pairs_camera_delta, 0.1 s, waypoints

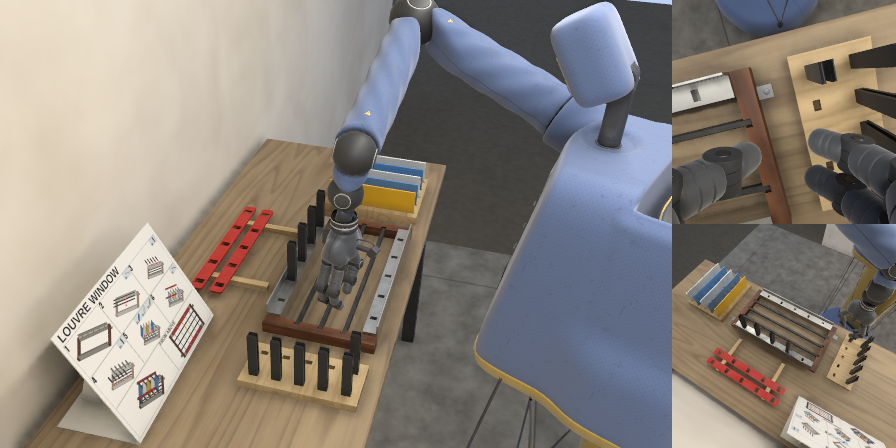R 11 157 1596, -3 84 54, -54 44 -72, 34, tips 0 -29 176, 15 28 178, -15 27 178. Base. Camera 1213, 3 -83 -55

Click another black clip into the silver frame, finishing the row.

position x=+14 y=+21 z=-19 rotation rx=+0.4 ry=-0.4 rz=-0.4 grip=+1 thumb thumb_x=+0 thumb_y=+0 thumb_z=+0 index index_x=+0 index_y=+0 index_z=+0 middle middle_x=+0 middle_y=+0 middle_z=+0 | base forward=+0 left=+0 turn_left=+0.0
